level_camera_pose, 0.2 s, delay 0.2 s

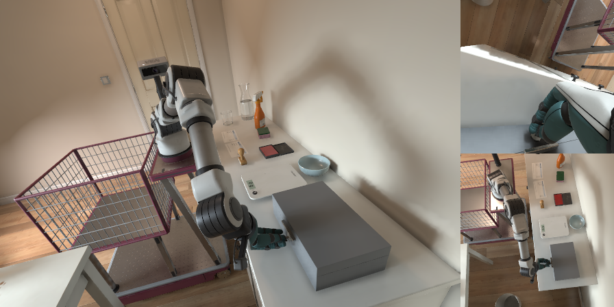R 55 470 367, 87 47 15, -49 74 46, 0, tips 5 42 122, 20 36 119, 5 62 127, -13 48 121. Camera 1304, -8 46 89, 99 17 0
R514618342587547515451574546000t500500500i500500500m500500500r500500500

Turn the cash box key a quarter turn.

R507617341587547516450581531055t509467501i503542507m499518498r499526501
